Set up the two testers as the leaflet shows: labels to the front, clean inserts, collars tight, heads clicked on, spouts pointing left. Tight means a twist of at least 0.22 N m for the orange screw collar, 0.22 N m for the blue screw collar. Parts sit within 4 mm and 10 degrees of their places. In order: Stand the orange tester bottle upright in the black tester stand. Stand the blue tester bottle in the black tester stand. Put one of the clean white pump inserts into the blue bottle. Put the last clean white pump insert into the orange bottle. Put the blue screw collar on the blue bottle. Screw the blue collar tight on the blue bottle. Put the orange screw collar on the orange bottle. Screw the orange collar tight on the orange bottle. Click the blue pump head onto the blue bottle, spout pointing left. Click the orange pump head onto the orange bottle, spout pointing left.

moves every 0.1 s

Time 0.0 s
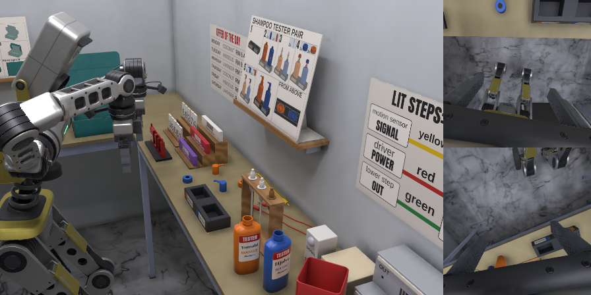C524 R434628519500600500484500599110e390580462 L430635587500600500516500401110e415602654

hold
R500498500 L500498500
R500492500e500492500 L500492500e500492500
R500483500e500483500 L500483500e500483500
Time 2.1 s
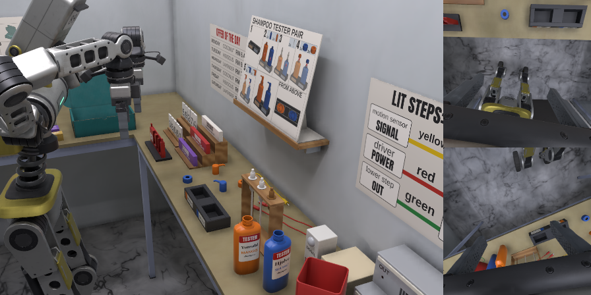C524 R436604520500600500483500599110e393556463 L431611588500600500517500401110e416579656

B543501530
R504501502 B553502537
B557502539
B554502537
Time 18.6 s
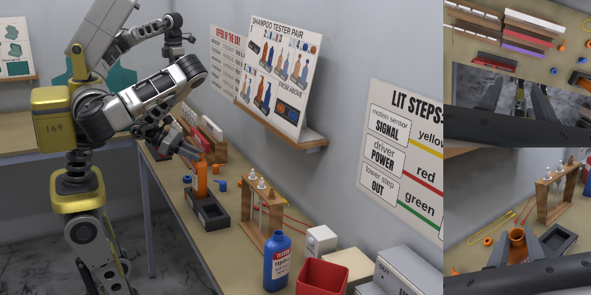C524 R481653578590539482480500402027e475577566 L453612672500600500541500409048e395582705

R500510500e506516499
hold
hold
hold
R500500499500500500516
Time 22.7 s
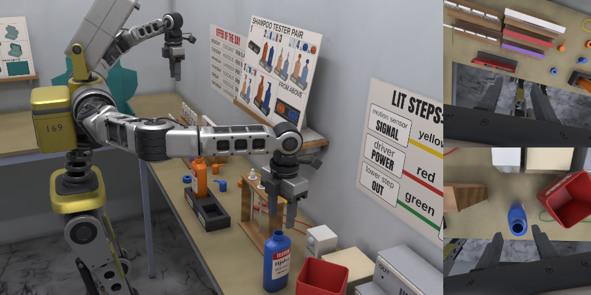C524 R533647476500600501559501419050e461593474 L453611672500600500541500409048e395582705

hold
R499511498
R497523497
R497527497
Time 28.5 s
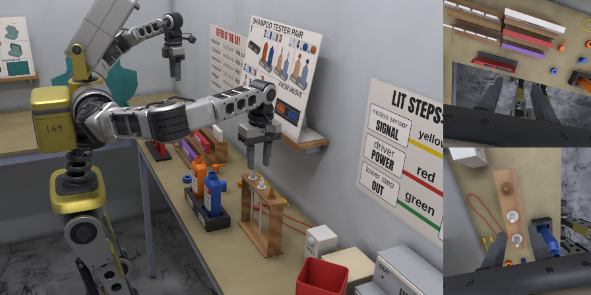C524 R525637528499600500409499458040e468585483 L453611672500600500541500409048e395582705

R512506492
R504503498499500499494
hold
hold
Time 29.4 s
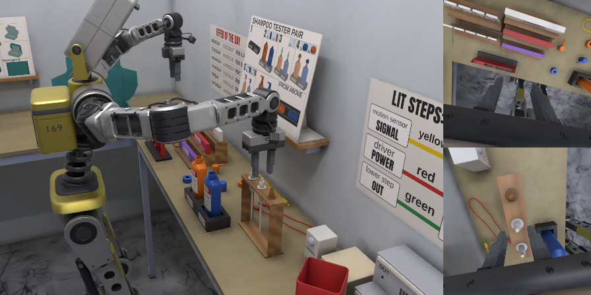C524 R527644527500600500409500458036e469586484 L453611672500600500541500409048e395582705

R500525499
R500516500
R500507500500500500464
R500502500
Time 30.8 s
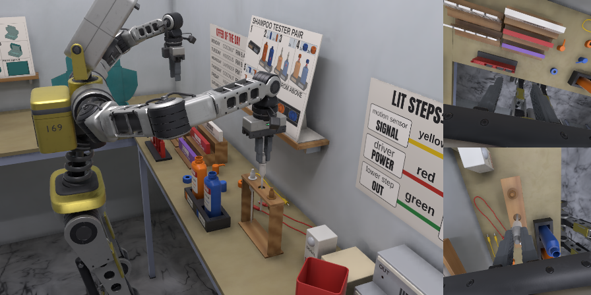C524 R527628527500600501409500458014e468582485 L453611671500600500541500409048e395582705

R498439502e500476513
R493443505499499500500
R477459515500497500500
R461477525500496500500
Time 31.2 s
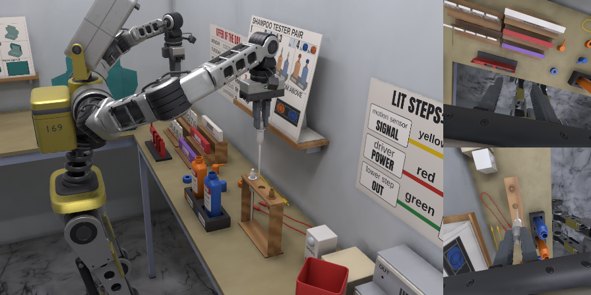C524 R522605530500600500410500456014e468573489 L453611672500600500541500409048e395582705

R452495530500496500500
R450506532500497501500
R451513532500497501500
R454516530e496497497
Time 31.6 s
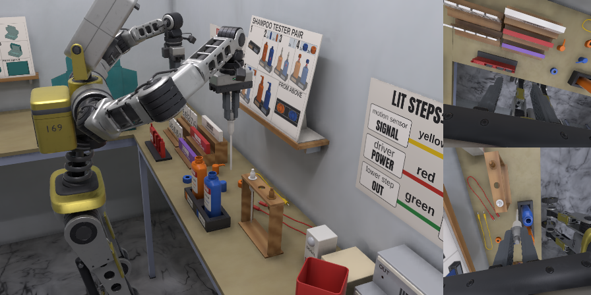C524 R502605543501600499412500452014e465573486 L453611672500600500541500409048e395582705

R464514523501498501500
R475510516
R487506509
hold
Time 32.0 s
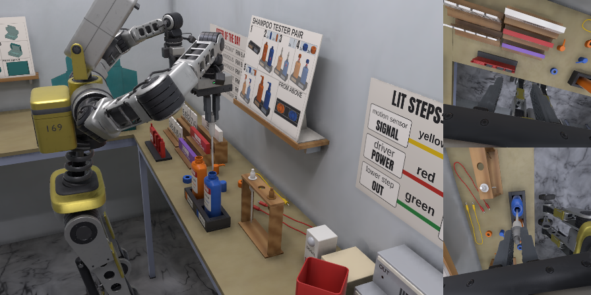C524 R491609551500600500413500450014e464572486 L453611672500600500541500409048e395582705

hold
R500501500
R500503500
R500515500
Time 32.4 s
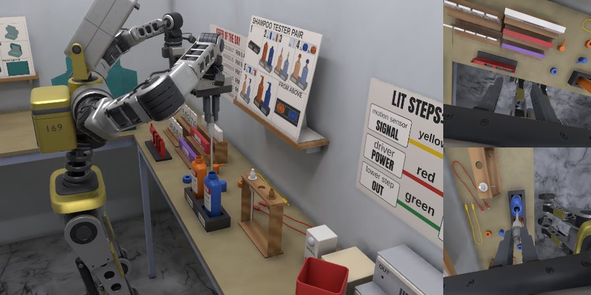C524 R490611551500600500413500450014e464572486 L453611672500600500541500409048e395582705

R501529500
R501544500
R500553500
R500554500e503516495
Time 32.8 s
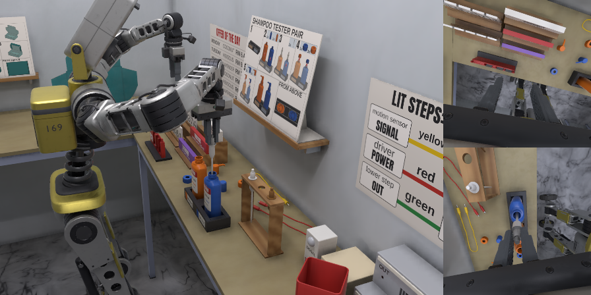C524 R491630551500600500413500450014e466578483 L453611672500600500541500409048e395582705

R500549500
R500541500
R500533500
R500527500
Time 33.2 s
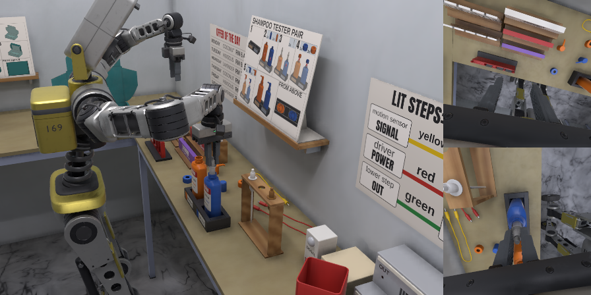C524 R491647551500600500413500450014e467584483 L453611672500600500541500409048e395582705

R500523500
R500514500
hold
hold
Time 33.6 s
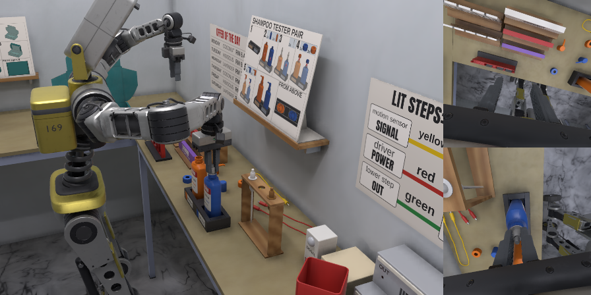C524 R491652551500600500413500450014e468586483 L453611672500600500541500409048e395582705

R500501499500500500523
hold
R500500500
hold
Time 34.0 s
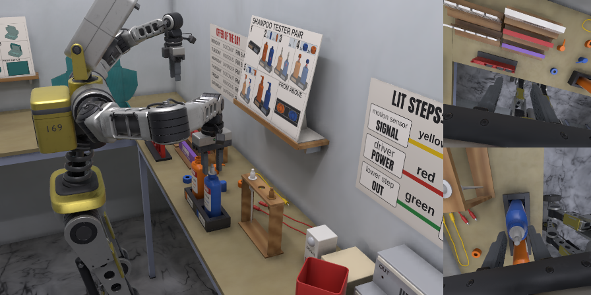C524 R491652551500600500413500450037e468586483 L453611672500600500541500409048e395582705

R500497500
R500484500
R504471499500497500500
R522468494500482500500
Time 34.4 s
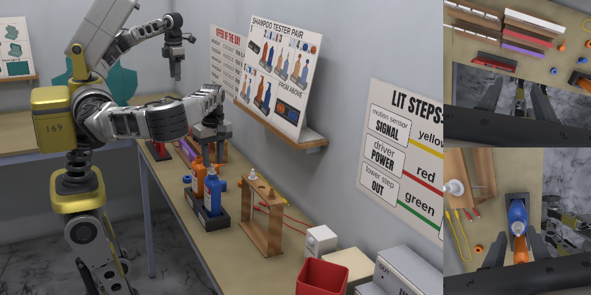C524 R492644550500600500416500446037e467585483 L453611672500600500541500409048e395582705

R542474487500467500500e501493504
R556485483500462500500
R558495482499464500500
R548501486499472500500
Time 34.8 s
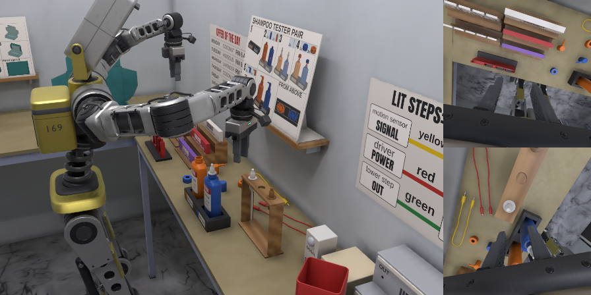C524 R515638543499600500453500411037e470583486 L453611671500600500541500409048e395582705

R534502490500481499500
R518501494500490499500
hold
hold
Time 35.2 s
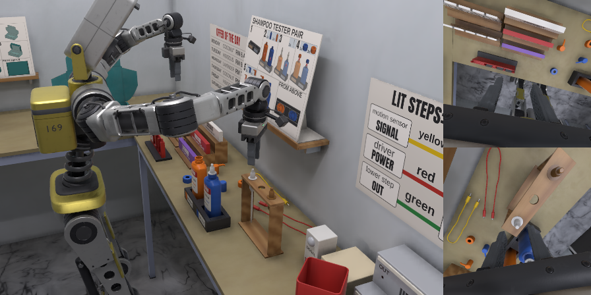C524 R521639541499600500465500406037e472584489 L453611672500600500541500409048e395582705

hold
R500513500
R500525499
R500530499
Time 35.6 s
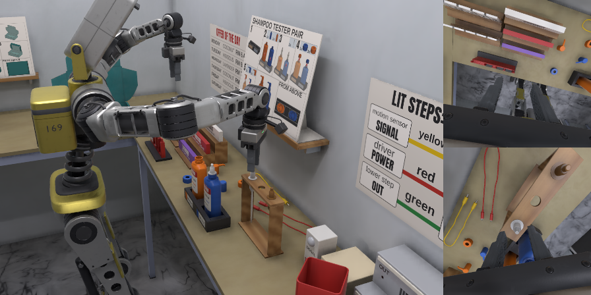C524 R521645541500600500465500406037e472586488 L453611672500600500541500409048e395582705

R500526500
R499516501
R500507500500500499463
R500502500
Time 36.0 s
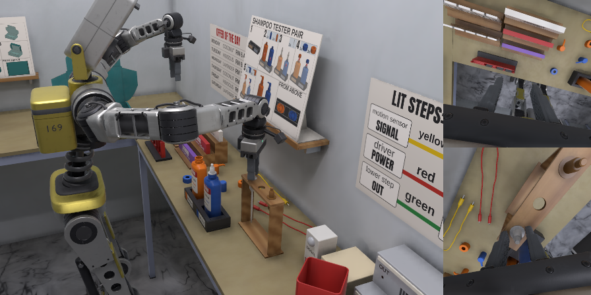C524 R521651541501600500465500406015e473588488 L453611672500600500541500409048e395582705

R500501500500500500500
hold
hold
hold
R500487500e498493500
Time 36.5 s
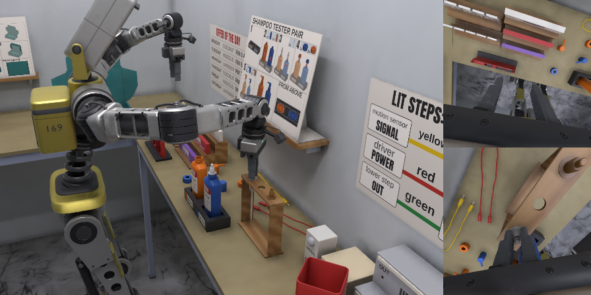C524 R521651541500600500465500406014e473588488 L453611672500600500541500409048e395582705

R500472500e497487501
R500456500
R500446500
R500440500
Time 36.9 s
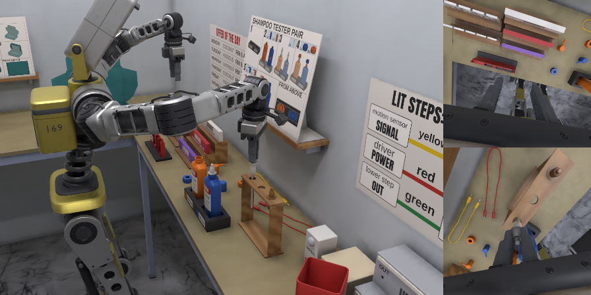C524 R521634541500600500465500406014e471582489 L453611672500600500541500409048e395582705

R499439501
R498440502
R494443506e497476513
R480457518e495477511
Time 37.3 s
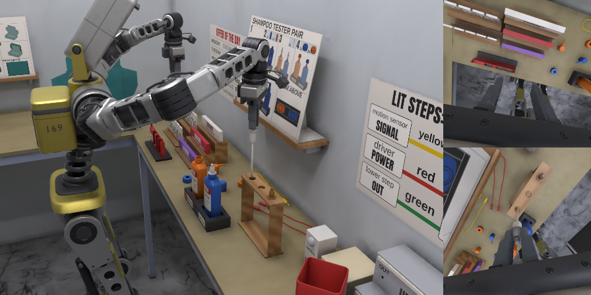C524 R520609542500600500465500406014e471573493 L453611672500600500541500409048e395582705

R466473531
R458490538
R455501540
R455509540
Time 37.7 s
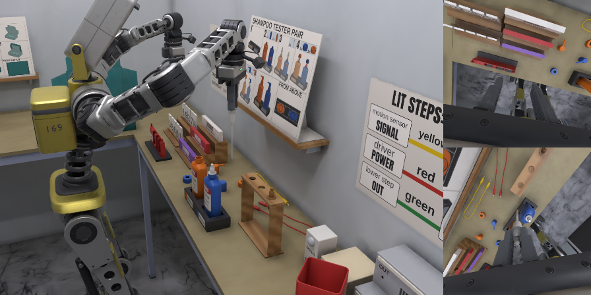C524 R504602557501600499465500406014e469567497 L453611672500600500541500409048e395582705

R455513540
R456515539e502489517
R459515537
R468512529
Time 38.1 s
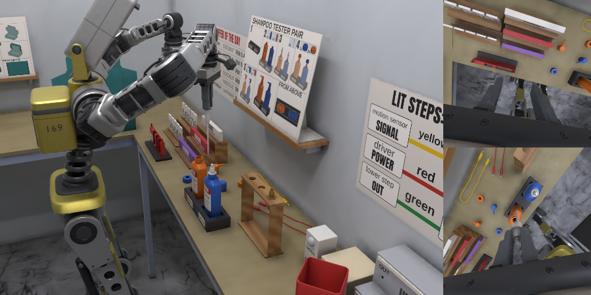C524 R485608573501600499465499406014e470563504 L453611672500600500541500409048e395582705

R478508520
R489505510
hold
hold
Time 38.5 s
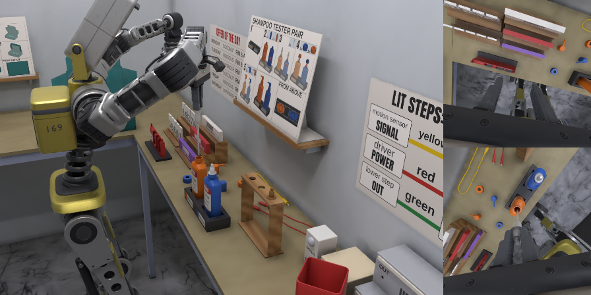C524 R479610579500600500465500406014e471561507 L453611672500600500541500409048e395582705

hold
R500514500
R500530500
R501545500
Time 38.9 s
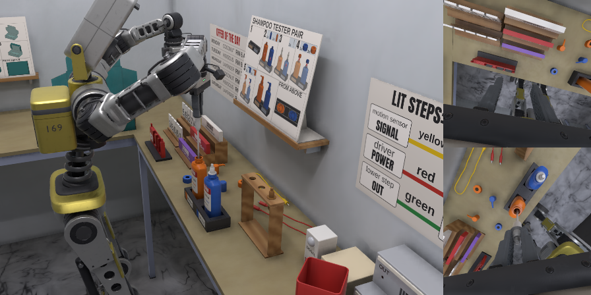C524 R479618579500600500465500406014e472564507 L453611672500600500541500409048e395582705

R501552500
R500554500e510517501
R500550500e509515503
R500541500e508513504
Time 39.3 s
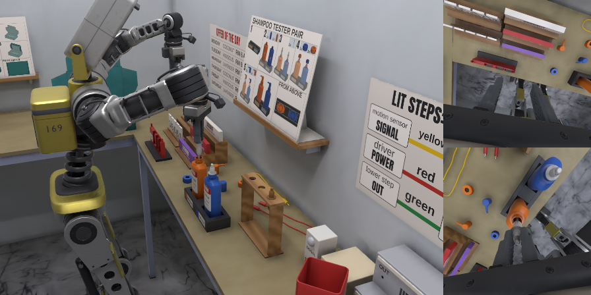C524 R479640579500600499465500406014e477571508 L453611672500600500541500409048e395582705

R500533500
R499527500
R500523500
R500514500
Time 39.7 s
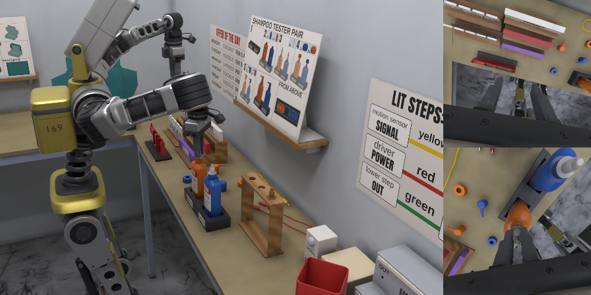C524 R479652579500600500465500406014e480576509 L453611672500600500541500409048e395582705

hold
hold
hold
R500500500500500500523
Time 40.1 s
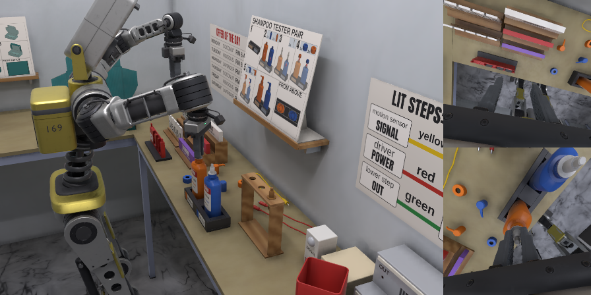C524 R479652579500600500465500406014e480576510 L453611672500600500541500409048e395582705

hold
hold
hold
R500498500
R500487500
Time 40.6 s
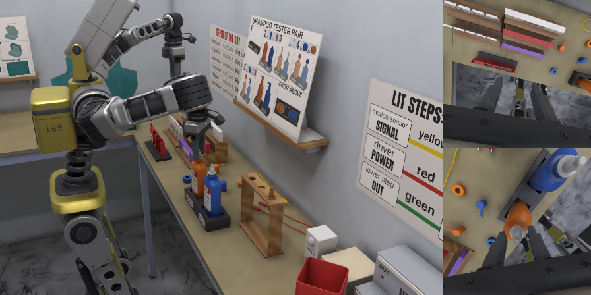C524 R479652579500600500465500406037e480576510 L453611672500600500541500409048e395582705

R500473502500498500506
R497461510500489500500
R493458521500478500510
R487473537500472500500
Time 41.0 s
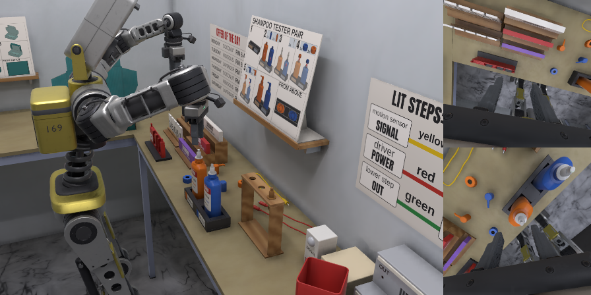C524 R478637583501600500481500402048e478571512 L453611671500600500541500409048e395582705

R482494550500471501504e507493551
R481514554500473501500
R482527551500474500500
R485539543500474500500
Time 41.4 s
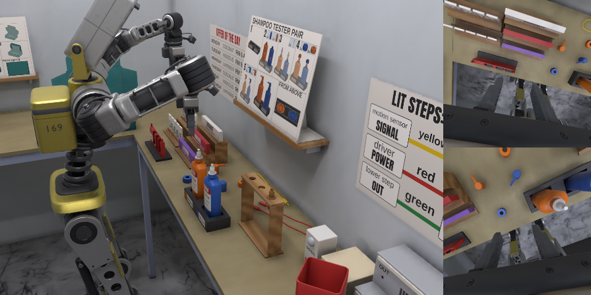C524 R471640604500600499521499402052e481571534 L453611672500600500541500409048e395582705

R488548534501474500504
R491556524501474500500
R494559517501474500500
R497559511501476500500
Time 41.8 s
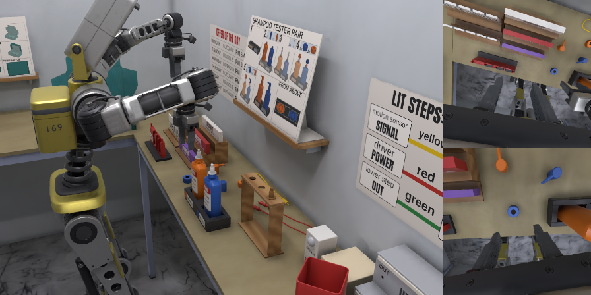C524 R466662616500600499556500417056e484585550 L453611672500600500541500409048e395582705

R498556507501478500500
R499545503500483499500
R500532500500489499500e499516509
R500516500501494500500e500506502
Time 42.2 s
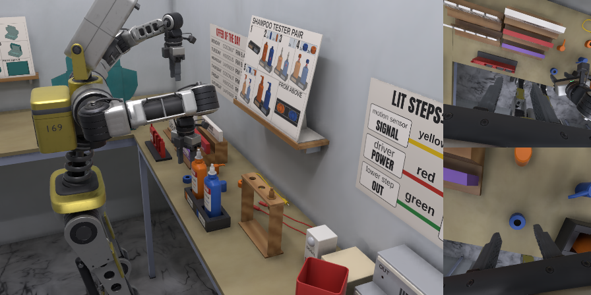C524 R466681618500600499576499434056e484596555 L453611672500600500541500409048e395582705

R500505500
hold
hold
R500514499
